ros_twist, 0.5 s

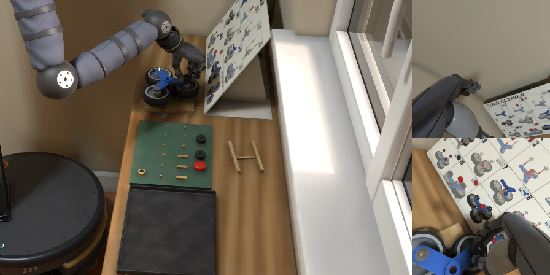R 490 -170 835, 0 1 -100, 97 24 0, 17, tips 12 30 124, 25 61 125, 7 62 125, -10 43 56, -22 42 51. L 609 -23 1313, 0 0 -100, -100 0 0, 96, tips 15 12 123, 21 -106 124, 4 -106 125, -13 -107 122, -28 -104 102. Camera 111 -1605 1815, 24 74 -63, 97 -24 8

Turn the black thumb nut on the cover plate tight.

right_twist: {linear: {x: 0.001, y: 0.000, z: -0.002}, angular: {x: 0.00, y: 0.01, z: -0.27}}
right_gripper: {position: 0.002}
right_thumb: {thumb_x: 0.002, thumb_y: 0.000, thumb_z: -0.002}
right_index: {index_x: 0.000, index_y: 0.000, index_z: 0.000}
right_middle: {middle_x: 0.000, middle_y: 0.000, middle_z: 0.000}
right_ring: {ring_x: 0.000, ring_y: 0.000, ring_z: 0.000}
right_little: {little_x: 0.000, little_y: 0.000, little_z: 0.000}
left_twist: {linear: {x: 0.000, y: 0.000, z: 0.000}, angular: {x: 0.00, y: 0.00, z: 0.00}}
left_gripper: {position: 0.096}
left_thumb: {thumb_x: 0.000, thumb_y: 0.000, thumb_z: 0.000}
left_index: {index_x: 0.000, index_y: 0.000, index_z: 0.000}
left_middle: {middle_x: 0.000, middle_y: 0.000, middle_z: 0.000}
left_ring: {ring_x: 0.000, ring_y: 0.000, ring_z: 0.000}
left_little: {little_x: 0.000, little_y: 0.000, little_z: 0.000}
